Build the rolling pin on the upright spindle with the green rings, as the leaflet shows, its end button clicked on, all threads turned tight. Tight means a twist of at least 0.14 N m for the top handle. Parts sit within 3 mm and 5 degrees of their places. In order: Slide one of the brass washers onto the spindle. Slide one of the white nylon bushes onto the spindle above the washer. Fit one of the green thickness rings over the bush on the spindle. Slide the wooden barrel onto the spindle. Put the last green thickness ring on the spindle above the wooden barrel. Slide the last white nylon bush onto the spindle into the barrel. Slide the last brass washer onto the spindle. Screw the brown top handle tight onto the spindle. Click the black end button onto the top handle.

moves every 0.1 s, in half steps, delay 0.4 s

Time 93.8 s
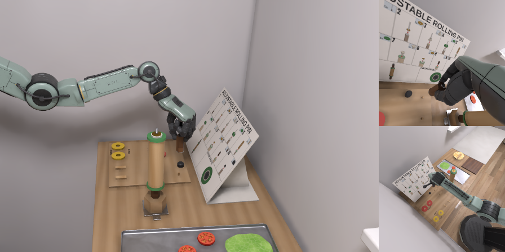C528 R504668550500600500594500465011t520534648i522573650m508554576r486552567e393623532

hold
hold
hold
R502496499
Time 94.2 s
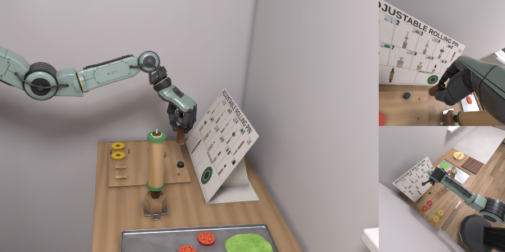C528 R504659550500600500594500465011t520534648i522573650m508554576r486552567e393614532

hold
hold
R497486493
R493472481500496500500
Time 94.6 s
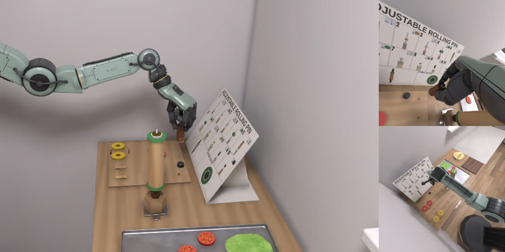C528 R504658550500600500594500465011t520534648i522573650m508554576r486552567e392612532

R487456466500488500500t503518495
R481444452500480500500
R477432440500472500500
R475426435500468500500
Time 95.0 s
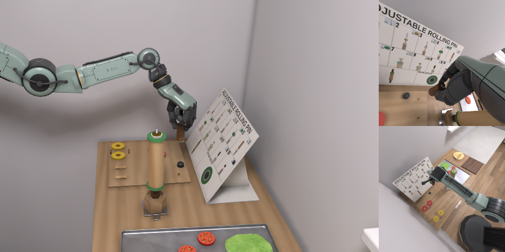C528 R504657549500600500594500465011t520534648i522573650m508554576r486552567e392612532

R475424435501466502500
R472426434499464503500
R472428434499464503500
R472432434501466502500
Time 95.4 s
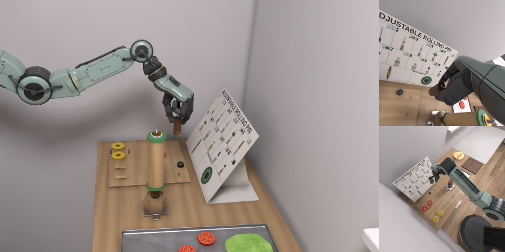C528 R500645539501600500598499479011t520534648i522573650m508554576r486552567e390617525

R473440435501470502500
R474452437501476502500
R475468441501480502500
R476482443501482502500
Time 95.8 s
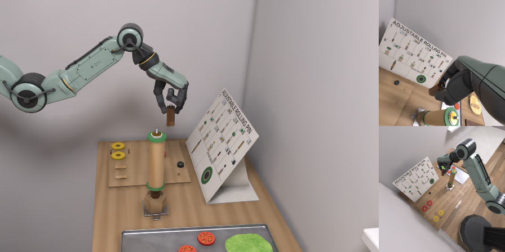C528 R494629525501600499600499506011t520534648i522573650m508554576r486552567e391617514

R481494452501488502500
R486502463501492502500
R490506480
R498502494
